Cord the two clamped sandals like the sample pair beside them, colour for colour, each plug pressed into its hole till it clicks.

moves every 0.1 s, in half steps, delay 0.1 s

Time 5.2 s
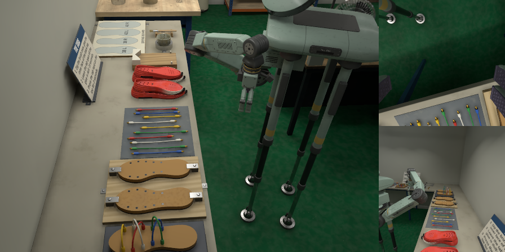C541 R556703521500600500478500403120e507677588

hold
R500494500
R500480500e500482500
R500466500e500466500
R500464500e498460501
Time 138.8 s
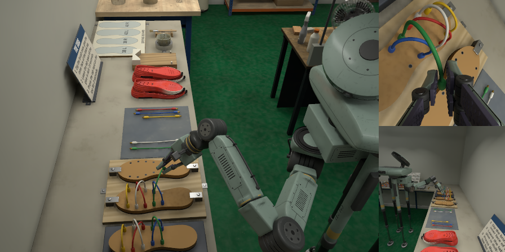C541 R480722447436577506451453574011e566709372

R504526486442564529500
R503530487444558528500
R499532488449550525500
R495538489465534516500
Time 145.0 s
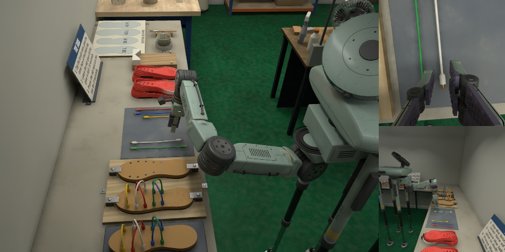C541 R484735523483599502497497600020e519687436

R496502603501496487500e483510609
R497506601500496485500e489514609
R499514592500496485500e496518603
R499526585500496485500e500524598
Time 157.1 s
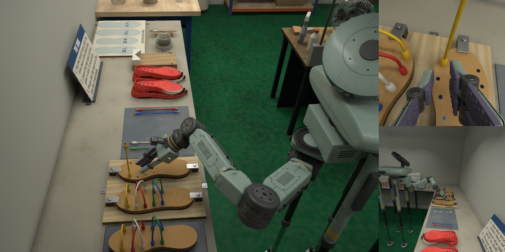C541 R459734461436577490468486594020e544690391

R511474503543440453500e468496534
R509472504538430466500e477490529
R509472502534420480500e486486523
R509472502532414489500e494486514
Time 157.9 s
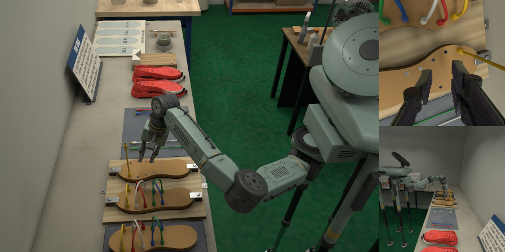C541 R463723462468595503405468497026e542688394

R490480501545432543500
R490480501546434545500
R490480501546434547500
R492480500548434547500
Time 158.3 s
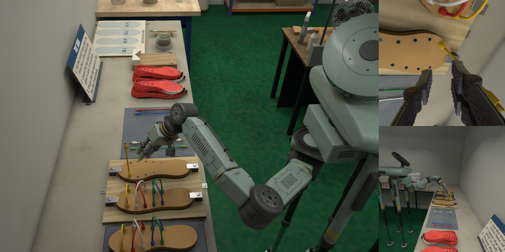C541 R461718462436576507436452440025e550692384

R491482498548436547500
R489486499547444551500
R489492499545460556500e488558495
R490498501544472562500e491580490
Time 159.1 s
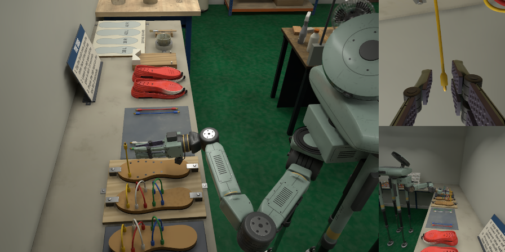C541 R457715462400506492507491401026e548722382

R498502501505498511500
hold
hold
hold
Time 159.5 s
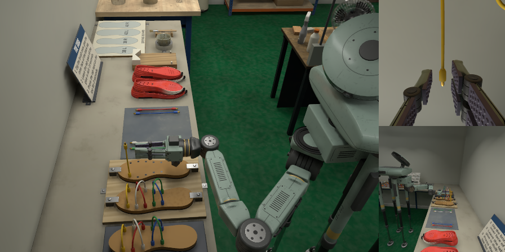C541 R457715462400498491509495401025e548725383

R478498496501500498500e495492505
R457496495501500496500e490488507
R455498496e490492507
R466502497e491496507
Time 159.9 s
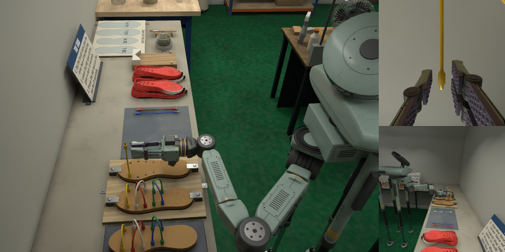C541 R451715462400500491509496401025e546723384

R482500497
R496500499
hold
R500500500500500500474
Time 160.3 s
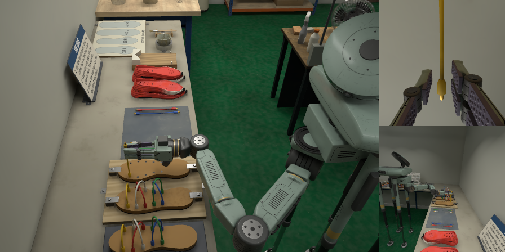C541 R448715461400500491509496401025e545723384

hold
hold
hold
hold
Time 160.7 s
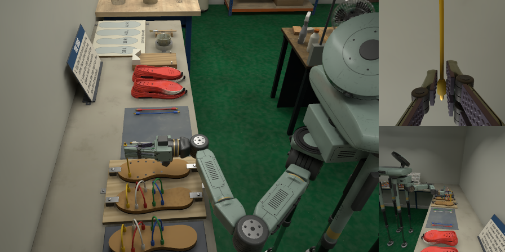C541 R448715461400500491509496401011e545723384

hold
hold
hold
R500502506484500496500
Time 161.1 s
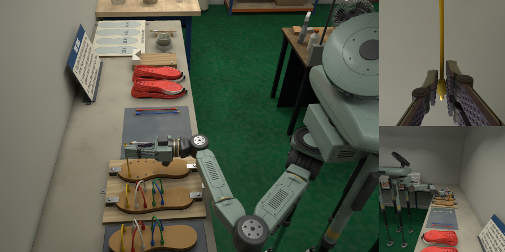C541 R448715461400500491509496401010e545723384

R499506513466500491500
R498512523442502487500e485418513
R498516530422504482500e482390524
R498516532414506481500e483380536
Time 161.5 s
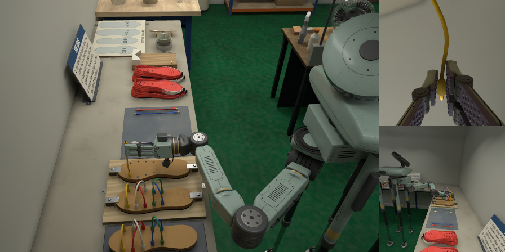C541 R448717466401505491505455411010e542707388

R498516532415508478500e487390541
R498518530411510479500e487418541
R497520528411512479500e486456533
R497522526413514479500e483492521
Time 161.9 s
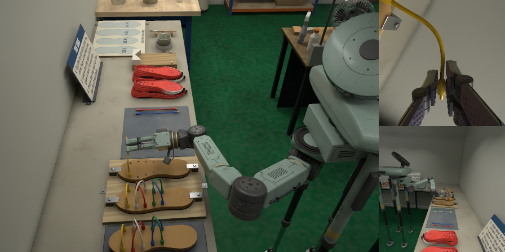C541 R447721472402515491490410457010e539689396

R496522524413516479500e483502519
R498520521414520481500e486502516
R499516517414522481500e491500511
R497514513412524481500e493498510
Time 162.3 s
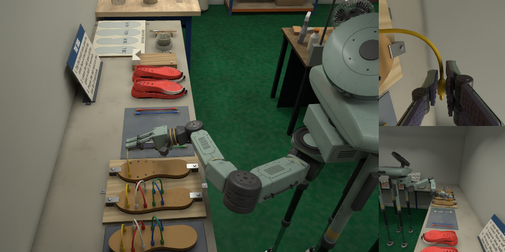C541 R446725477404525492474406523010e536689399

R496514509414526481500e494498510
R495516505414528481500e497498505
R495516504416530482500e495504505
R487520499416532480500e495508504
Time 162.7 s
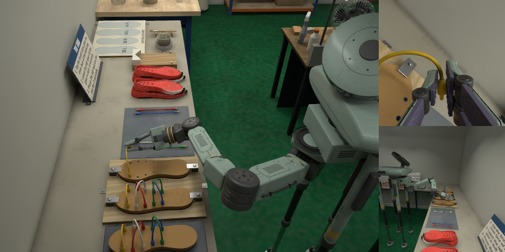C541 R445728478406534492473444579010e535689400

R481526497418532481500e495506504
R479534493431530484500e495506504
R483538492449524487500
R494532493469514494500
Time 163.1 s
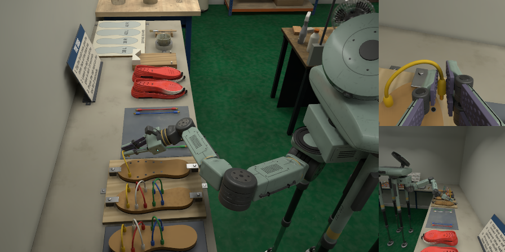C541 R441735477410542492488493599010e534690402

R503522497
R504512499
hold
hold
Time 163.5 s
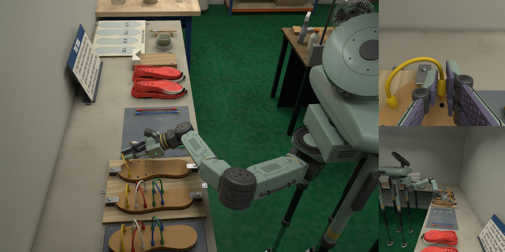C541 R442738477410542492491498600010e534690402

hold
R504504501
R507508502
R504510501
R500510500
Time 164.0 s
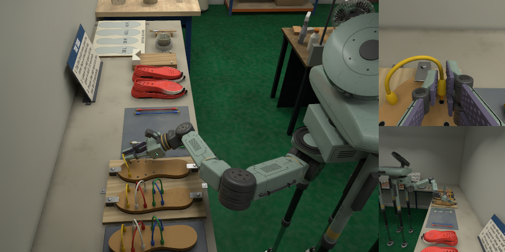C541 R443740477410542492491498600010e533691402

R500510500
R504508501
R506506500498500499500
R508504500
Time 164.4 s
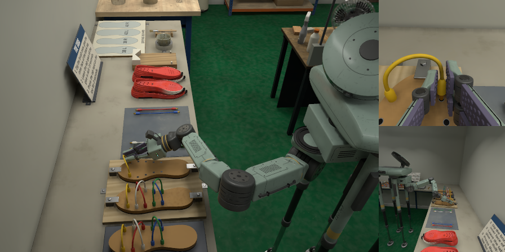C541 R443741477409541492491499600010e533691402

R513504501
R515504500
R515506500
R512506499
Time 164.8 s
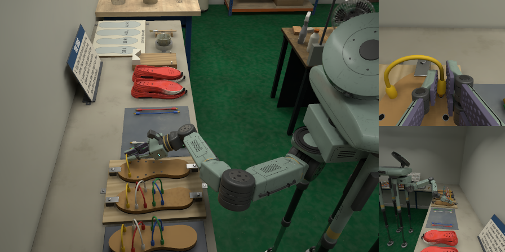C541 R445741477409541492491499600010e533691402

R506506498
R501506498
R499506498
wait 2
R499508498
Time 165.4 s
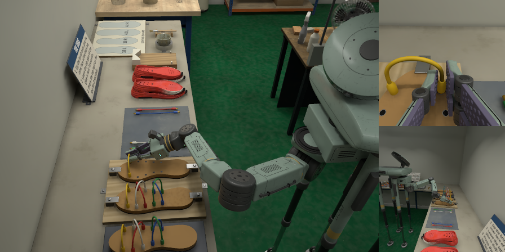C541 R445741477409542492491499600010e533691401

R499512496
R499516496
R499518496
R499522496
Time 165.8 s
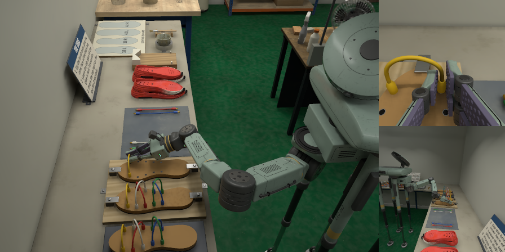C541 R445742477409541492491499600010e533692401

R497524497
R497520497
R499516496
R499510496
